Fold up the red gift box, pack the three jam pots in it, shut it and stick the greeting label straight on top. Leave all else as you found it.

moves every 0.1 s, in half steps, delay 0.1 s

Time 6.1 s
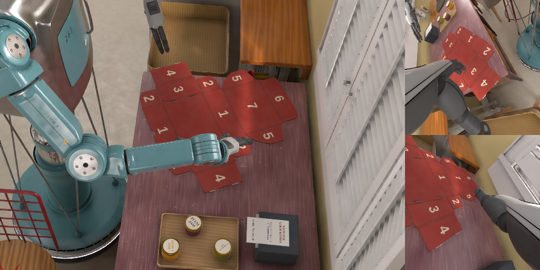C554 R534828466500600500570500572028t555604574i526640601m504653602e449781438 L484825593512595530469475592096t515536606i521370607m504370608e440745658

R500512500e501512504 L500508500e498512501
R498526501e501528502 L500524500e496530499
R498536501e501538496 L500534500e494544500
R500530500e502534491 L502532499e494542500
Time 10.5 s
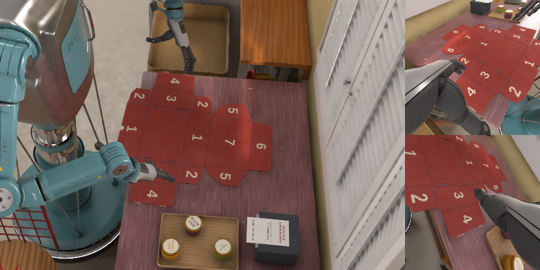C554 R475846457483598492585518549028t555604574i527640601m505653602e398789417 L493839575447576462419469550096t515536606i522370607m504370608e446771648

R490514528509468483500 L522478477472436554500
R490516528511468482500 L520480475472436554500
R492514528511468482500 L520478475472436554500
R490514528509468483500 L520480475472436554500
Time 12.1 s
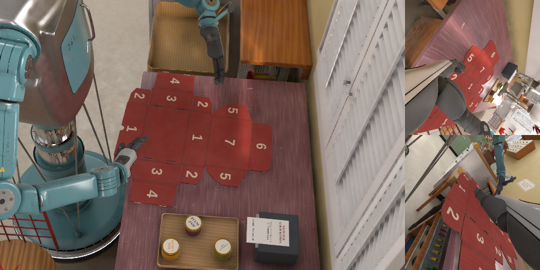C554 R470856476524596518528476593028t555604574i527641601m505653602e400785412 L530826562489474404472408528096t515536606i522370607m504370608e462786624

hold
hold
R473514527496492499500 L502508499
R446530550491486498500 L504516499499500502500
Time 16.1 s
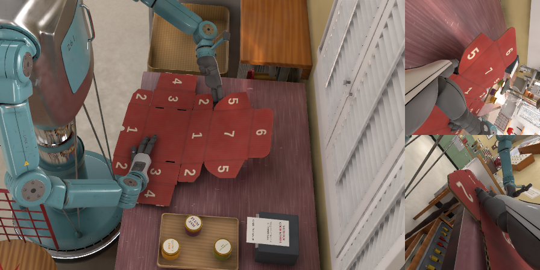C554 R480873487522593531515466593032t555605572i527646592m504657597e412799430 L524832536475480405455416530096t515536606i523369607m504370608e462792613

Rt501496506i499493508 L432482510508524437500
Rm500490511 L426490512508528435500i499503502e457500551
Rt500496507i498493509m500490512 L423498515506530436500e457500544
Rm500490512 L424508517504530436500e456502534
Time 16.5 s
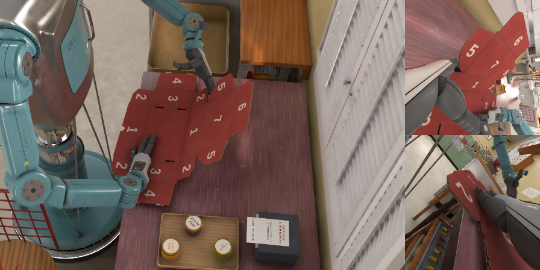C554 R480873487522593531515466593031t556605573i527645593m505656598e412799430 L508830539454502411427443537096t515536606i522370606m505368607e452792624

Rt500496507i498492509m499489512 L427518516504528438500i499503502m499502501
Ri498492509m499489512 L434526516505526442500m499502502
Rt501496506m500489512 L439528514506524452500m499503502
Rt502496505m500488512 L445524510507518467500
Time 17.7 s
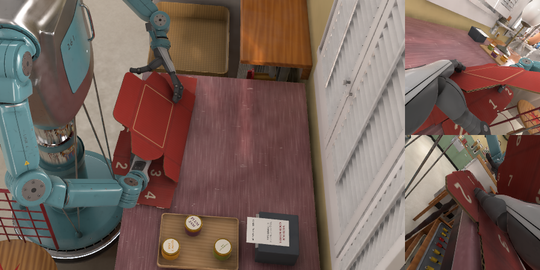C554 R480873487521593531515465593029t556604574i527644597m505652603e413799430 L482841545445539426417479551096t515536606i521370607m505367607e435792634

Rm499491509 L551480495493500506500m498508504
L565478495495496510500
L572480495498490515500m499502501
Rm500492508 L575482494503486522500m499500500
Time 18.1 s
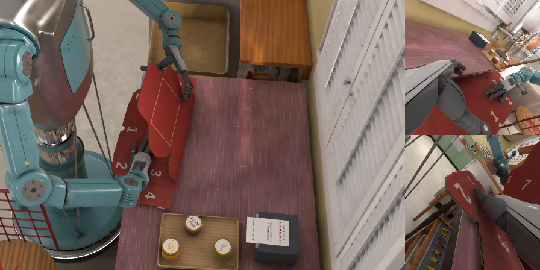C554 R480873487521593531515466593029t556603575i527644597m504652603e413799430 L494837544445532423417476549096t515536606i521370607m504374610e443793629

Rt500496506 L574490503506486525500m499499500
Ri498492508m500493507 L570500519505486524500m499498499e545486489
L549522531503490518500m501496498
L522550539503494510500
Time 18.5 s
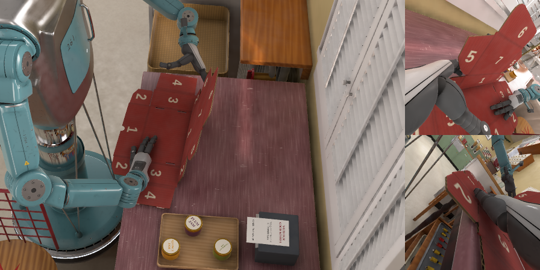C554 R480873487521593531515466593029t556604574i527643597m504652603e413799430 L507837547447526419418461541096t515536606i521370607m503372609e452791626

Rm499494507 L494566537502496506500
L477568534
Rt499496506m499494506 L466546527m500499500
Rm500494506 L462512518
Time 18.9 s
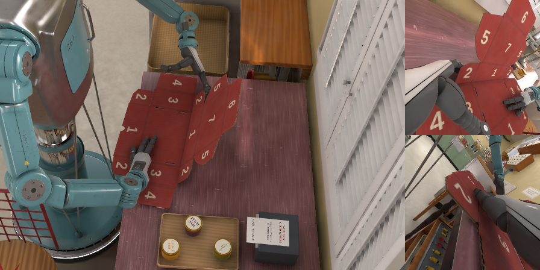C554 R480873487521593531515466593030t555604574i527644597m504653603e412799430 L503849554448525418418458539096t515536606i521370607m504370608e449794624

L457486504
Rt500496506m500494506 L453478491
Rt498497506 L453478476
Rm500494505 L459482462i501502501
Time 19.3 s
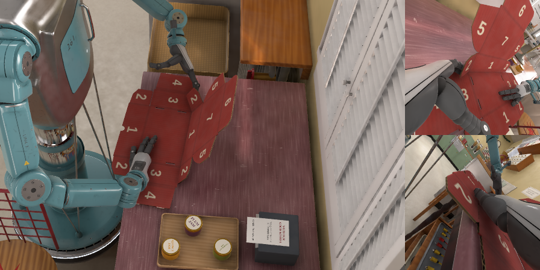C554 R480873487521593531515466593030t555603574i527644597m504653603e412799430 L494845553449526418418458539096t515536606i520369606m504369608e441793631

Rm500495505 L472490450
Rt499497506 L487496443e507508488
Rm500494506 L504504438e521512473
Rm500495505 L521510439
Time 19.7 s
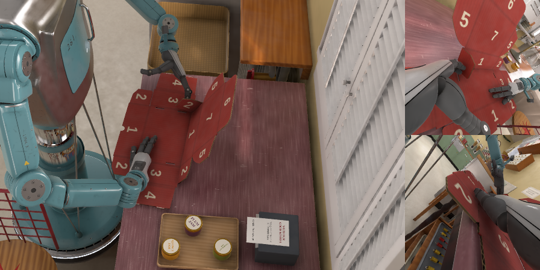C554 R480873487521593531515466593029t555604574i526644596m504653603e413799430 L490844542448525418418458539096t515536606i521370607m504369608e441794629

Rt500496506 L525512453i501501501
Rm501495505 L516508476
L497498511
L480488550
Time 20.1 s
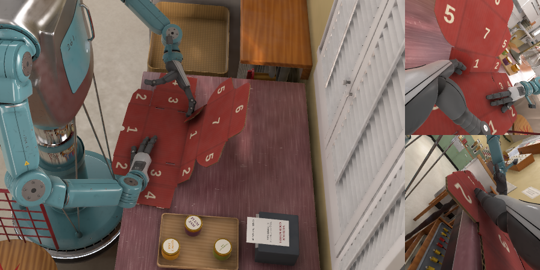C554 R480873487521593531515466593029t555604574i527644596m504653602e413799430 L492845536448525418418458539096t515536606i522371607m504370609e444796625

Ri499491509m500495506 L472480575499498504500i499499499m500499499
L469476578496492514500
L474472573494484527500
L478470567491474540500
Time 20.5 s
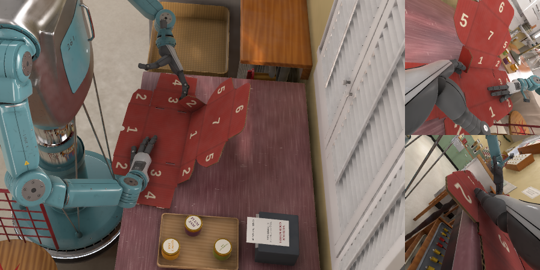C554 R480873487521593531515466593030t555604574i527644596m504653603e413799430 L486840552451519415420451535096t515536606i521370607m504369608e435789637

Rm501495505 L481466562490466551500
Rt500495506 L481464560490464555500
Ri498491510 L487472546490470545500e475452543
Rt499496506m500496505 L494486523494486523500
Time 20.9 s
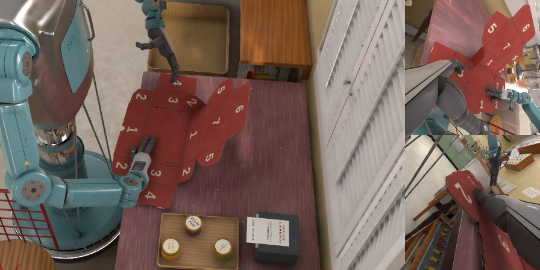C554 R480873487521593531515466593030t556603574i527644596m504653603e413799430 L483832564471498404435427521096t515536606i521370607m504369608e428779648

hold
Rm500496504
Rt498497506i499490510m501495505 L504502499500500500500
Rt496497506 L502502499
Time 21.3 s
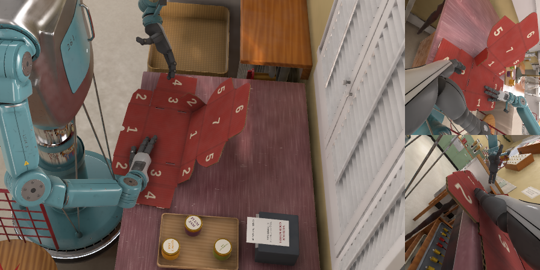C554 R480873487521593531515466593030t555603574i527644597m504653603e412799430 L483831564472497404437426521096t515536606i521370607m504369608e428778649

R500526492t495498507m501496504 L494504500497498505500
R500512492t494498507i499490509 L459508502483490528500
R503494491485502498500t493498506i499491508 L418514506470480553500
R515484487495502497500t495498504 L397518506463476565500e417508494
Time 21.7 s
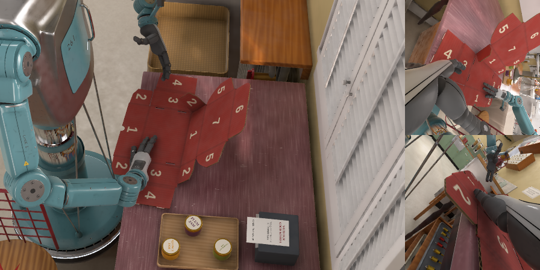C554 R480871487521593529515468593028t552602579i526641599m505651605e412798429 L474832565481481404451417526096t515536606i521370607m504369608e421779649

R529478487505500496500t497498503i499493506m500499501 L397518504463476565500e399518478
R548486486505500496500t503502497i499495504m499503497 L412528491469480555500e404532460
R558500485501500498500i501504497m499504496 L430540475473484542500e428540449
R557510487t505502495i501507494 L460554456480490523500
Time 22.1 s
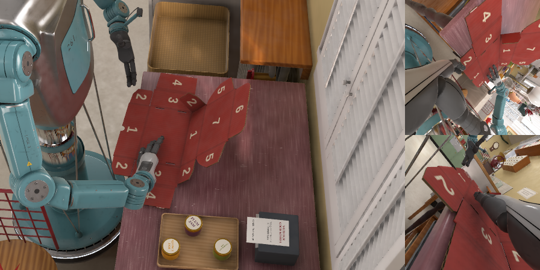C554 R489869484523592532514464592026t552603578i526635605m504652604e418799430 L457837564509457410481411541096t515536606i521370607m504369608e403784642

R545516491498500501500t504501496 L482560441486498508500
R525522494494500502500i501505495 L506550438492500500500
R510526497490502503500 L523534443496500499500
R500530500490502501500i500502498 L535516450
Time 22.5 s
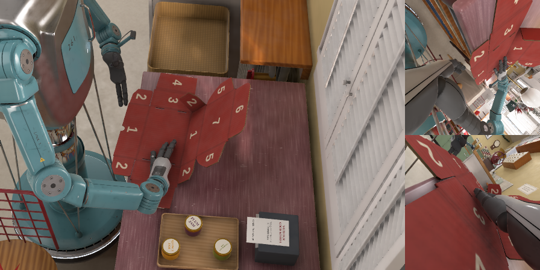C554 R495872482523593530515467593030t556604574i527644596m504653602e425799434 L457847552512450414483414548096t515536606i521370607m504369608e404796629

R498532501490502501500 L541506456
Rt500499502 L529502472
R496524501t500497504
Rt500497505m501497504
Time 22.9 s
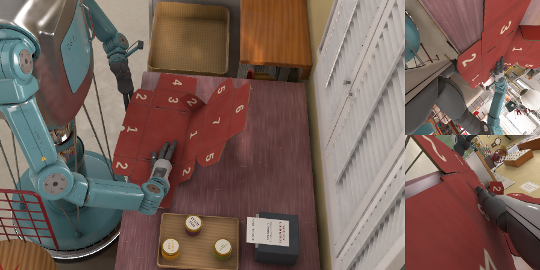C554 R495874482522593530515466593031t555606570i526647592m504656598e426800436 L462848545512450414483414548096t515536606i521370607m504369608e408799625

R498522501t501496506i501495506m501496504
Rt499497507m501496505
Ri501494507m501495505
Rt500496508i501494507m501495506 L502490499501502498500
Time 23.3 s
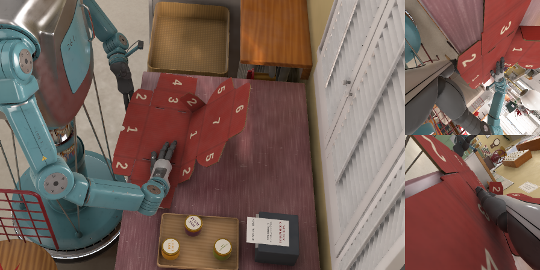C554 R495874482522593531515465593030t555606571i527646593m504655600e426800436 L462848545512450414483414548096t515536606i521370607m504369608e408799625

Ri501494508m501495506 L501472496504504493500
Rt501495508i501493508m501495506 L501460489507504488500
Rt501494509i501493508m501495506 L502454485511504482500
Ri501494506 L504452478519504480500i501501501
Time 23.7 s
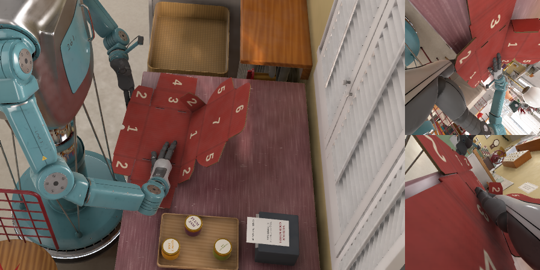C554 R495873483522592532515465592030t556605572i527645595m504654601e426800436 L462841544505454411477413543096t515536606i520368605m504369608e407796630

Rt502495507i501493508m501495505 L509450468523502479500
Rt501495507i501493508 L514450456524500476500
R497528497483502499500i501492508 L519456446524500476500i503505505
Rt501495507i501493507 L521468452521498479500i503506505
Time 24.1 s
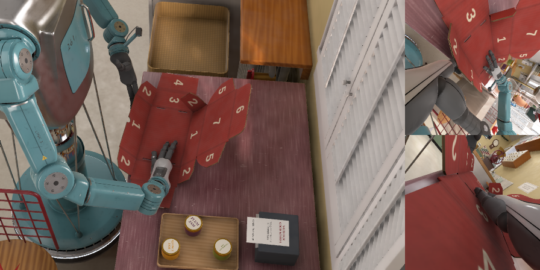C554 R496873483522592532516465592029t556605573i527644596m504653602e426800436 L463833537499469405466411529096t515536606i519367604m504369608e410792636

Rt501495507i501492508 L519482467512498486500i504507505
L515490475505498490500i505507505
Rt500495508 L513490467503500491500e577492500
Rm502496505 L512490469503500491500i506504503e613476501
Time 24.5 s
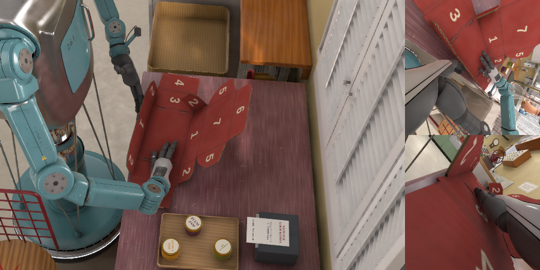C554 R496873483522593531516465592029t556604574i527644596m504653602e426800436 L465830529499479402458412520096t515536606i519372608m504369608e428788640

L514494485506498492500i506502502e611466500
Ri501492508m502496504 L516498491506498492500i506501501e578476495
Rt500495508 L515500487508498491500i506499500e553488488
Ri501492508m502497503 L522500475513500488500
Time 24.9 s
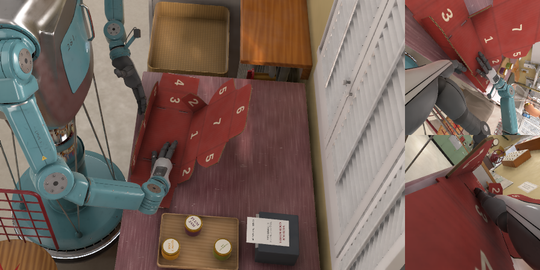C554 R496873483522592531516465592029t556604574i527643597m504652603e426800436 L467829527499483402453413516096t515536606i521374609m504369608e446783639

Rt500494508i501492508 L528504462518500484500i504498499
Rt500495507 L535514462520502484500i504498498
L535520471519504486500i503498498
Rt500494508i501492509 L537524478515504487500i503497498
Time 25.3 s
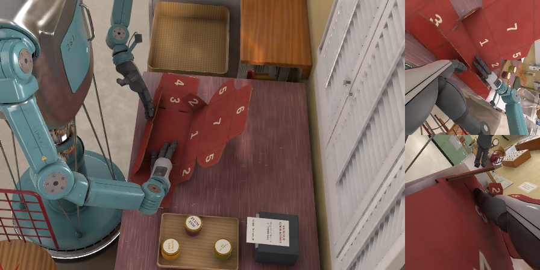C554 R496873483521593531516465592030t556604574i527643596m504653602e426799436 L471831521498494400446416506096t515536606i523373609m504369608e457781634

L539528484512504490500i502496498
Rm502498503 L530522489508504493500
Rt498495508 Li501497498m501498499
Rt500495507i502493507 L500498506492498502500i500496497m501496498
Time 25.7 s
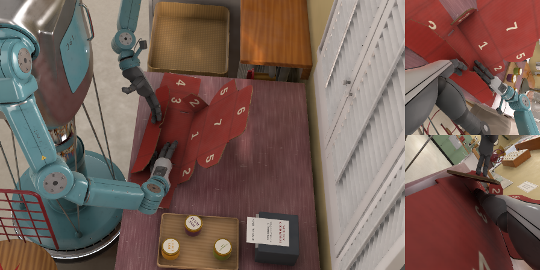C554 R496873483522593531516465592030t555603575i526643597m505653603e426799436 L475835519496503400442418500096t515536606i524373609m503374610e465780628

Rm501498502 L481482520482496510500i499495496m501494497
Rt500496507i503493507 L467478537475496514500i498495496m501495497
L465482550472500517500i498496497m500499499
Rt499496507m501499501 L474492545477504515500m500501500
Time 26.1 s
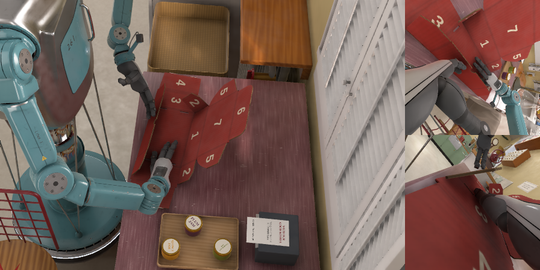C554 R496873483521592531516465592030t555604574i526643597m505653603e426800436 L470830524499489401448415510096t515536606i522370606m504368607e456782634

Rm501498502 L486504536490506507500i499497499m500501501
Rt500495507 L492508523497506503500i500498499e401526511
Rm500498502 L493510525497504503500i500499500e392528501
Rt499496507i503492508 L494508527496504501500i500501500e409520496
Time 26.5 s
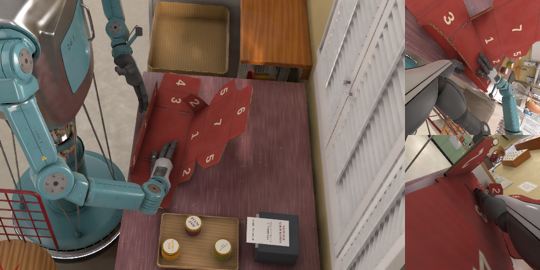C554 R496873483521593531516465592030t555604574i526644597m505653602e426800436 L466831531495482402455413519096t515536606i521367605m504369608e429787641

Rt500495507 L495502526494504500500i501501501e436508496
Rt499496507 L495504525494504502500i501502501e456504499
Rt499495507m500498501 L486512538501512489500
Rt498496507i504492508 L475522556510526466500
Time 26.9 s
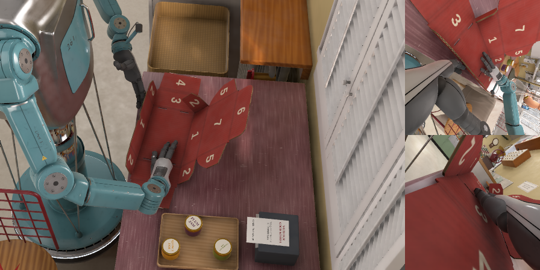C554 R496873483521593531516465592029t555604574i526643597m505653602e426800436 L463832538489479403454414523096t515536606i521369606m504369608e418788642

Rm500499501 L468532566519536446500i500501500
Rt501495507m500497503 L468540568525542436500
Rt500495507 L484546563526544434500
L508550556525544438500
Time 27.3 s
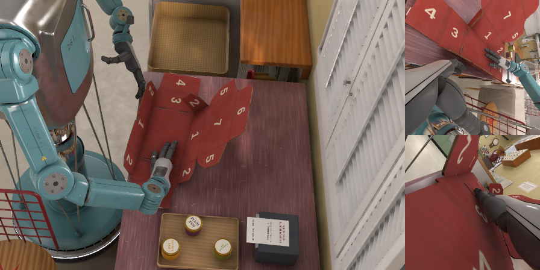C554 R496873483521593531516465592029t555604574i526644597m505652602e426800436 L456841552458507409428436528096t515536606i522370607m504369608e414784645

Rt500495507 L531536539520534454500
Rt501495507m500498503 L543514518511520476500
L548494498503508491500
Rm500497504 L551482481
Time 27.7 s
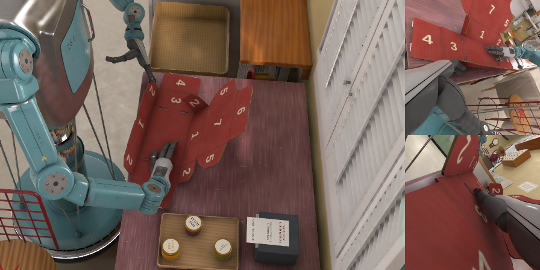C554 R496873483521593531516465592030t556603574i527644597m505653602e426800436 L463845558447525419421450536096t515536606i521371607m504369608e420785644

Rt499495507i504492508m500499502 L546482465500500500500i500499500
Rt498496507 L537484451
L522488441i502499500
Rm499499501 L504494436i503499500
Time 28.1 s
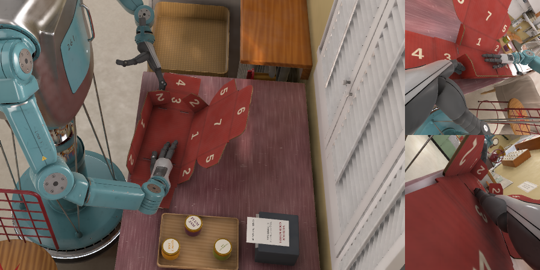C554 R496873483522593531516465592030t556603574i527644597m505653602e426800436 L470842549447525419421450536096t515536606i520370607m504369608e427789640

Rt497496507 L482504439
L466510443
L469510461
Rt498496507 L486506481i499500500m500501501
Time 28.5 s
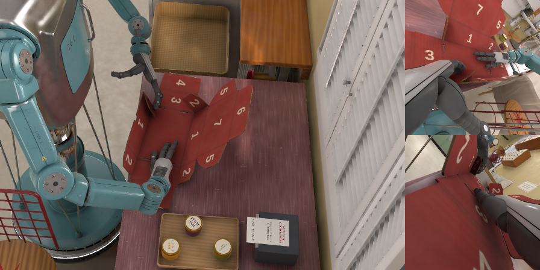C554 R496873483521593531516465592030t555603574i526644597m504653602e426800435 L465843537448526419421450536096t515536606i522370607m504369607e426793636

L510498512m500502501
Rt493498507i504491508m500499501 L529488541
Rt498496507 L541482559
L544482562e517472528
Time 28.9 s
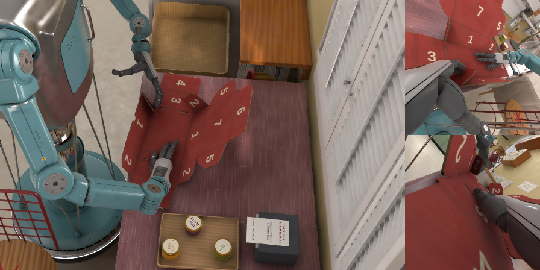C554 R496873483521593531516465592030t555604574i526643596m504653602e426800435 L469841544447526419421450536096t515536606i521370607m504370608e427790639

Rt497496507i504490509 L535486546e514478519
Rt497496507i505492508 L519494521m500499500
Rt498496507
hold
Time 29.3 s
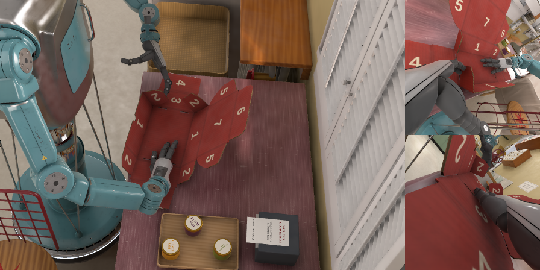C554 R496873483521593531516465592030t556603574i527644596m504654602e426799436 L474839550447525419421450536096t515536606i521370607m504369608e429787641

Rt493498507i505492509
Rt498496508
Ri504491510
Rt496496507
Rt495497507i504491509 L502502499
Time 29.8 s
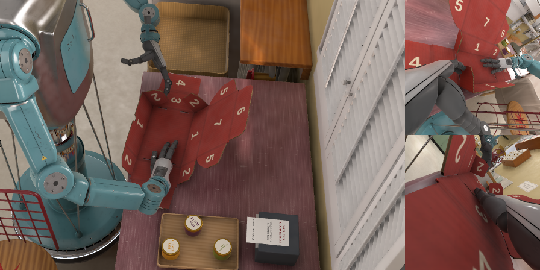C554 R496873483521593531517465592030t555604574i527644597m504654602e426799436 L474839550447525419421450536096t515536606i521370607m504369608e429787641

Ri504490509m500498502
Rt497496507
Rt496496507i505491509
Ri505491509
Rt497496508 L511498501499500498500t500497504i500505504m500504504
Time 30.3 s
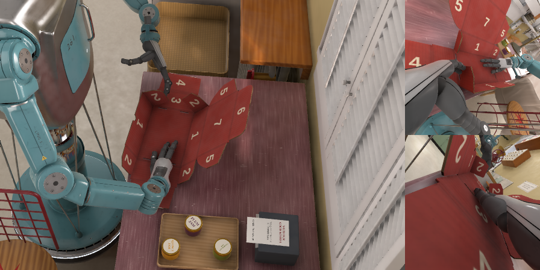C554 R496873483521593531516465592030t555603574i527644596m504653602e426799436 L474839550447525419421450536096t515536606i521370607m504369608e429787641

Rt498496508 L548484513493496490500t500491508i500510508m500510508
Rt493498507m501499501 L582472521487490479500t500489509i500513510m500513510
Rt496497507 L593470512485488471500t500490507i500513509m500513509
Rt495497507 L589478492483484465500t500493505i500513508m500513508
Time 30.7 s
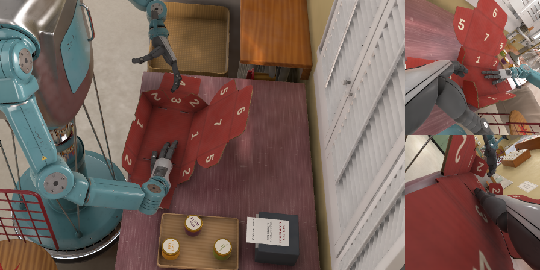C554 R496873483521593531516465592030t555604574i527644596m504653602e426799436 L488834553455526414413464534096t515526615i521383617m504382618e431790638

Rt495497507 L580488461482480455500t500495503i500512507m500512507
L571502437484476453500t500496503i500510506m500511505
Ri505490509m500499502 L563520425490478467500t500496502i500504502m500505502
L551532428495482485500t500494503i500504501m500503500
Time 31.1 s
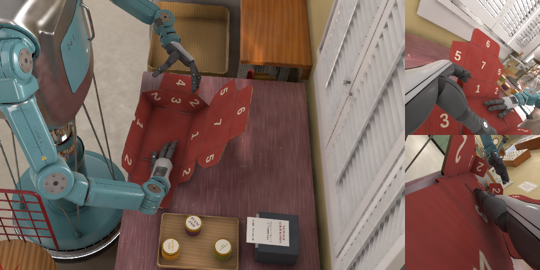C554 R496873483521593531516465592030t555604574i527644597m505654602e426799436 L504834541476526406403495523096t515520619i521395624m505395625e430801621

L529532452501490502500t500492504
Ri504490510 L504524480503496511500t500495503
Rm500498502 L479514500t500496502
Ri504489510 L462508507i500497500m500501501
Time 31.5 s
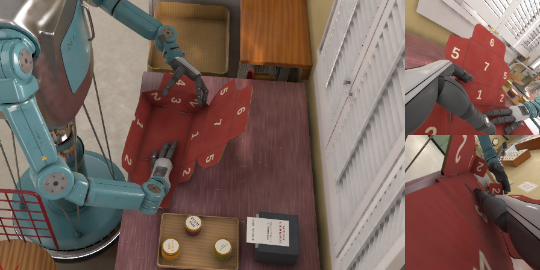C554 R496873483521593531516465592030t555604574i527643596m504654602e426799436 L507839535480526406402492519096t515513623i521401626m505396625e432803615

Rt495497506i505490510 L455506509t500493502i500501500m500503501
Rm500499500 L455508509500500500500t500489503i500505501m499506501e463498517
Rt496497506 L459512508499500498500t500488503i500506502e464500511
Rt497497507m500499501 L466516506498500494500t500489502e466504498
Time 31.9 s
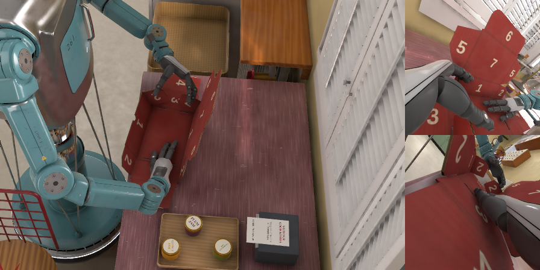C554 R496873483522593531516465592030t555603574i527644597m504653602e426800436 L496840537481526406402494518086t515503626i521404627m506399626e423803619

Rt498497507m500498502 L480516504497502489500t500497501i500499500m498501500e470510478
Rt497497506m500499502 L494516502495502485500t500505498i500496498e480512468
Rt495498506 L502512499497500489500t500506499i500495499
Rt493498505 L504510499498500494500t498498500i500501500m499502500
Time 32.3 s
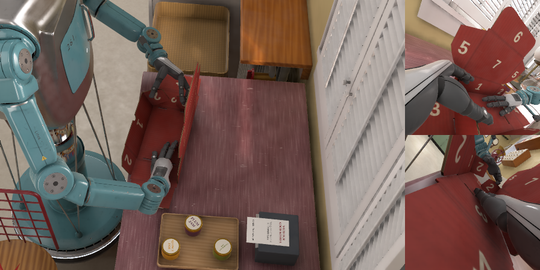C554 R496873483521593531516465592030t555604574i527644597m504653602e426800436 L494842537483526405402504519085t519503626i521403627m506400626e419805614

Rt493499506 L504508501t497491501i500503500m499504500
L506508500499500498500t496490501i500504501
Ri505489511 L506510500t496493501m499503500
Rt495498506 L506510498499500496500t495496500i500500499m499502500
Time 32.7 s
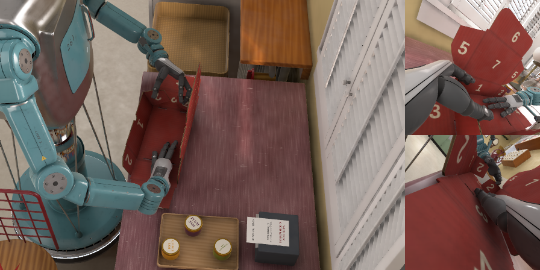C554 R496873483522592531516465592029t554605574i527644596m504654602e426800436 L495842537483526405402505519072t521494627i520408628m506404626e420805613

Rm501499501 L506508498
L504510501499500498500t495498499m498502500
Rt496497506m501498501 L504510501499500496500t495499499i500500499m498502500
Ri505489510 L504512499501500496500t495499499i500501500m498503500
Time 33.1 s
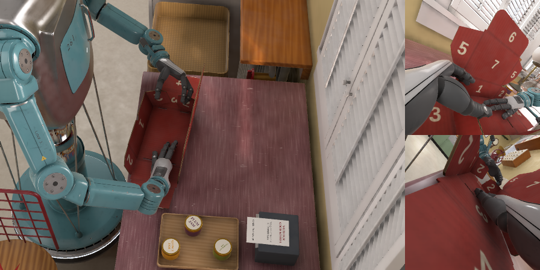C554 R496873483522592531516465592029t554605574i527644597m504653602e426800436 L496842537484526405402508519066t521489627i520410627m505406625e420806612

L504512499501500496500t494499499i500503500m499503500
Rt495498506 L504514499498500494500t494499499i500503500m499504500
Rt495497506i505489511m500500501 L503514497498500494500t494499499i500504499m499504500
Rt493498506 L501516498498500494500t494498499i500505499m499506500
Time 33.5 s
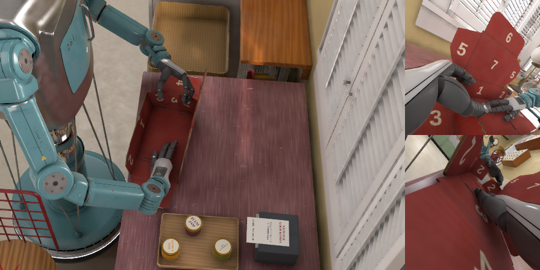C554 R496873483522592531516465592029t555604574i527644596m505653601e426800436 L498843537485526405402512518057t523484626i520413627m505410625e421807610

Rm500499502 L501516498t493494498i500509498m499510499
Rt494498506 L499518498499500496500t493493498i500510499m499511499
Ri505488511 L497520497t493493498i500510499m499512499
L496522493499500498500t493495499i500509499m499510500
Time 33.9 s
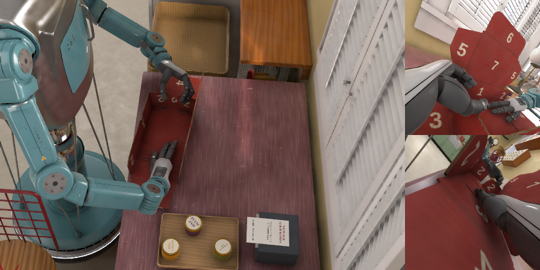C554 R496873483522592531516465592030t554604574i527644596m504654602e426800436 L498843537486526404403515518037t523473623i520423625m506419624e421807608

L495522489t493496499i500508499m498509500
Ri505488511m500498502 L493522485t493498500i500507499m498508500
L492520480
L492518480t493506502m499502500
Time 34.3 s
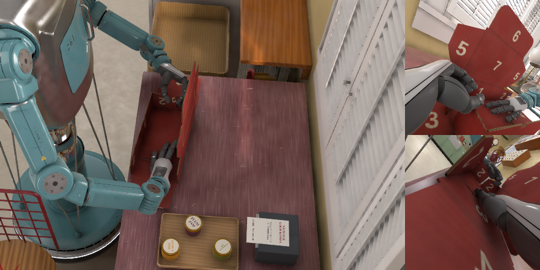C554 R496873483522592531516465592029t554604574i527644596m504653602e426800436 L498844534486526404403517518016t522463621i520433624m505430624e421808606

L492516488t493509502i501499500m499500500
Lt494510502i501498501m499499500
Ri505488512 Lt494511502i501497501
Lt494511502i500497501
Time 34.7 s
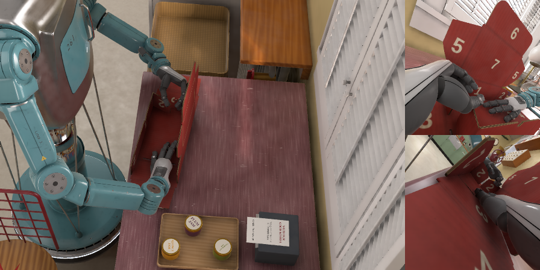C554 R496873483522592531516465592029t554604574i527644596m504653602e426800436 L497845532487526404403517518019t522465622i521432625m505429625e421808604

Lt493511502m499499501
Lt493511502
Li500499500
R494514495i505488511
